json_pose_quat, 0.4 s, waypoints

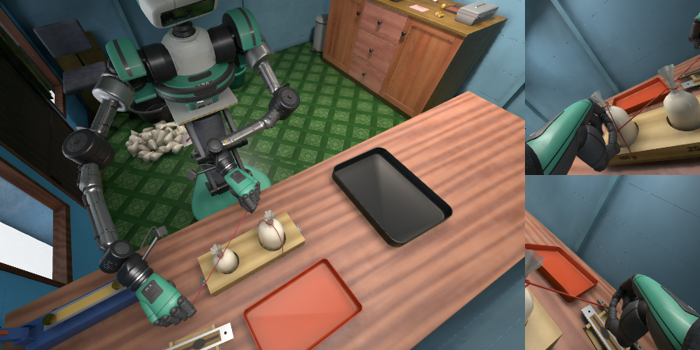R 751 -306 135, 36 24 -90, 85 31 42, 0, tips 18 39 106, 19 50 108, 6 45 63, -10 43 56, -22 42 51. L 579 -57 135, 43 4 -90, -86 -30 -42, 0, tips 18 -40 107, 19 -50 108, 7 -45 63, -10 -43 56, -22 -41 51. Base. Camera 931 -163 796, -55 25 -80, 48 88 -5
{"right": {"position": [0.751, -0.306, 0.135], "rotation": [0.083, 0.551, 0.804, 0.206], "gripper": 0.000, "thumb": [0.018, 0.039, 0.106], "index": [0.019, 0.050, 0.108], "middle": [0.006, 0.045, 0.063], "ring": [-0.010, 0.043, 0.056], "little": [-0.022, 0.042, 0.051]}, "left": {"position": [0.579, -0.057, 0.135], "rotation": [0.144, -0.788, 0.576, -0.165], "gripper": 0.000, "thumb": [0.018, -0.040, 0.107], "index": [0.019, -0.050, 0.108], "middle": [0.007, -0.045, 0.063], "ring": [-0.010, -0.043, 0.056], "little": [-0.022, -0.041, 0.051]}, "base": [0.000, 0.000, 0.000]}

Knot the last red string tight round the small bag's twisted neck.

{"right": {"position": [0.747, -0.302, 0.128], "rotation": [0.084, 0.553, 0.803, 0.206], "thumb": [0.018, 0.035, 0.106], "index": [0.018, 0.058, 0.108], "middle": [0.006, 0.043, 0.071], "ring": [-0.010, 0.041, 0.061], "little": [-0.022, 0.040, 0.056]}, "left": {"position": [0.583, -0.062, 0.127], "rotation": [0.144, -0.788, 0.575, -0.165], "thumb": [0.018, -0.035, 0.106], "index": [0.019, -0.059, 0.107], "middle": [0.007, -0.044, 0.070], "ring": [-0.010, -0.041, 0.062], "little": [-0.021, -0.039, 0.057]}}
